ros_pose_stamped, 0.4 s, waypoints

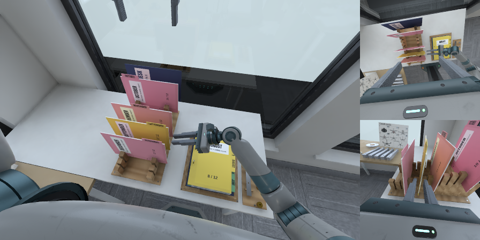R 456 106 177, -3 90 -43, 100 1 -5, 23. L 538 183 657, 0 0 -100, 0 -100 0, 128. Base. Head 12 54. Camera 126 16 818, 57 12 -82, 20 -98 0
right_pose: {position: {x: 0.4556, y: 0.1056, z: 0.1771}, orientation: {x: -0.605, y: -0.589, z: -0.362, w: 0.395}}
right_gripper: {position: 0.0233}
left_pose: {position: {x: 0.5379, y: 0.1831, z: 0.6566}, orientation: {x: 1.000, y: 0.001, z: -0.001, w: 0.000}}
left_gripper: {position: 0.1280}
base: {forward: 0.0000, left: 0.0000, turn_left: 0.000}
head: {pan: 0.202, tilt: 0.951}

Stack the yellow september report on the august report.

right_pose: {position: {x: 0.4593, y: 0.1571, z: 0.1549}, orientation: {x: -0.604, y: -0.590, z: -0.365, w: 0.393}}
left_pose: {position: {x: 0.5383, y: 0.1835, z: 0.6564}, orientation: {x: 1.000, y: 0.001, z: 0.000, w: 0.000}}
base: {forward: 0.0002, left: -0.0001, turn_left: 0.000}
